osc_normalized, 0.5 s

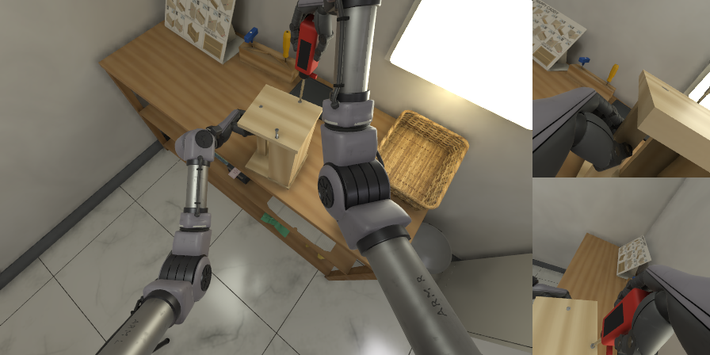R 673 -83 1212, -5 9 -99, 85 53 0, 34, tips 2 21 122, 22 67 125, 5 74 126, -13 76 121, -35 82 110. L 661 19 955, 3 -91 -41, -100 -3 -1, 11, tips 14 -34 124, 21 -58 125, 5 -61 126, -12 -65 122, -30 -55 110. Base. Head 0 66. Camera 220 0 1553, 41 0 -91, 0 -100 0

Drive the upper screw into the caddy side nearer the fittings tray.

[-0.012, -0.013, 0.003, -0.007, -0.004, 0.335, 0.60, -0.022, -0.004, 0.005, 0.001, -0.008, -0.002, 0.000, 0.000, 0.000, 0.000, 0.000, 0.000, 0.000, 0.000, 0.000, 0.000, 0.000, 0.000, 0.000, 0.000, 0.000, 1.00, 0.000, 0.000, 0.000, 0.000, 0.000, 0.000, 0.000, 0.000, 0.000, 0.000, 0.006, 0.001, 0.000, 0.000, 0.000, 0.000, 0.000, 0.000, 0.000, 0.000]
